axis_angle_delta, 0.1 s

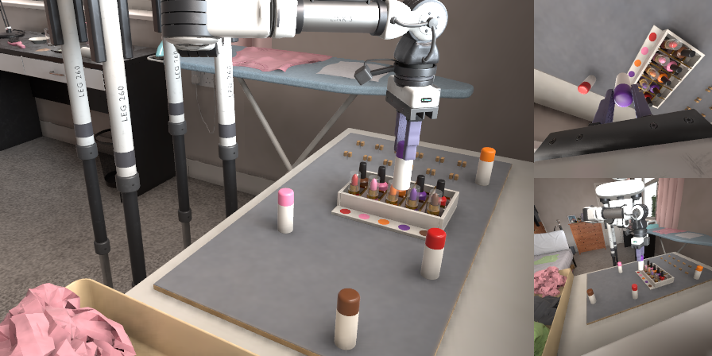R 748 91 200, 0 1 -100, -85 53 0, 30. Base. Camera 1224 -638 540, -69 59 -43, 65 76 0

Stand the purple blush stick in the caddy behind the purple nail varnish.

position: -1.4 5.1 0.4; rotation: 0.91 -0.23 0.34 0.1; gripper: 2.6
